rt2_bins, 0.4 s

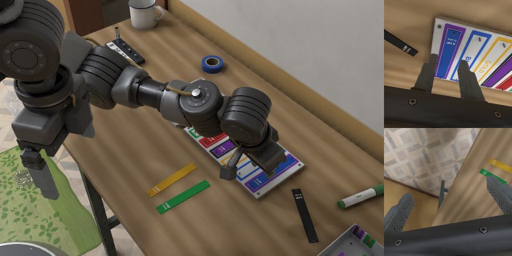R 457 8 274, 0 0 -100, 0 100 0, 110. L 733 245 57, 21 28 -94, -80 61 0, 32. Camera 734 -327 746, -18 67 -72, 97 26 0

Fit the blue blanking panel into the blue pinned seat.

0 128 128 128 128 128 128 0 133 134 109 128 128 128 181
